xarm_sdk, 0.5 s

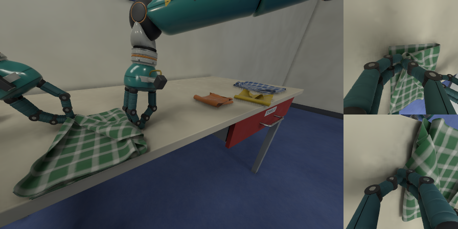R 470 88 819, -13 15 -98, -69 70 20, 0, tips 0 -4 146, 12 1 147, -12 2 147. L 474 297 833, 25 -40 -88, 45 -76 48, 0, tips 0 11 146, 12 -5 147, -12 -3 147. Base. Head 0 26. Camera 192 0 975, 90 0 -44, 0 -100 0
right.set_servo_cartesian([469.8, 87.6, 818.6, 168.6, 0.5, -135.4])
right.set_gripper_position(0)
right.move_thumb(0.0, -4.1, 145.6)
right.move_index(11.5, 1.3, 147.2)
right.move_middle(-11.5, 1.9, 146.9)
left.set_servo_cartesian([474.5, 296.6, 832.9, 151.6, -0.6, 31.2])
left.set_gripper_position(0)
left.move_thumb(0.0, 10.9, 146.5)
left.move_index(11.5, -5.5, 146.7)
left.move_middle(-11.5, -2.7, 147.4)
base.move(0.0, 0.0, 0.0)
head.move(0.0, 25.8)

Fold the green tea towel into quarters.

right.set_servo_cartesian([474.6, 82.7, 824.1, 172.9, 0.3, -135.4])
right.set_gripper_position(205)
right.move_thumb(0.0, -24.6, 145.6)
right.move_index(11.5, 22.8, 147.0)
right.move_middle(-11.5, 24.0, 147.0)
left.set_servo_cartesian([474.5, 296.7, 832.9, 151.6, -0.6, 31.2])
left.move_thumb(0.0, -2.2, 140.7)
left.move_index(11.5, 2.8, 143.2)
left.move_middle(-11.5, 6.6, 143.4)
